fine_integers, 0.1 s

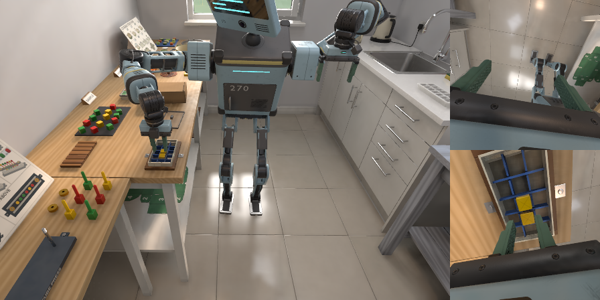R 524 -360 61, -1 0 -100, -6 100 0, 34. L 332 320 299, 0 0 -100, 0 -100 0, 110. Base. Camera 1331 -51 675, -80 -5 -60, -6 100 1
52373,-36013,6132,895,-31258,19,3353,33224,31993,29896,31415,2,-4,11000,0,0,0

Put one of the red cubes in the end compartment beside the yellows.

49745,-38483,8632,912,-31246,18,3353,33199,31982,29902,31415,5,7,11000,21,-9,0
